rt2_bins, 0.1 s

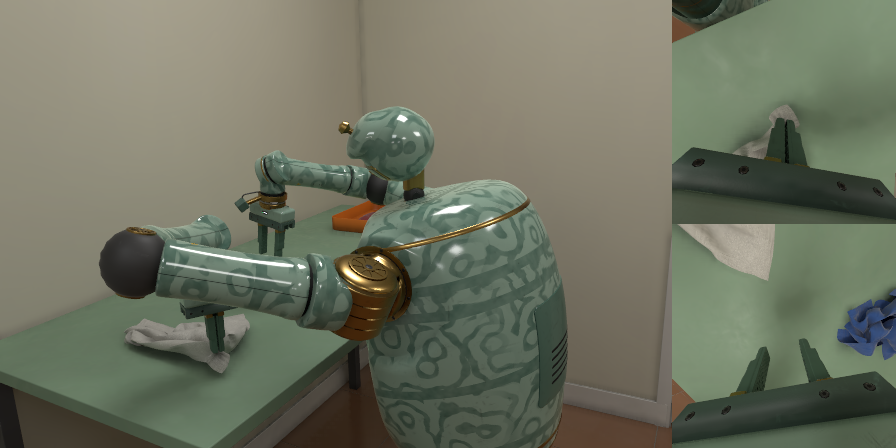R 588 -157 133, 15 -1 -99, 98 -13 15, 42. L 455 191 60, 0 0 -100, 52 86 -1, 2. Base. Camera -308 953 548, 52 -82 -24, -85 -52 -5

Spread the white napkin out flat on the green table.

0 125 128 127 128 130 130 157 121 133 127 129 128 126 255 128 128 128
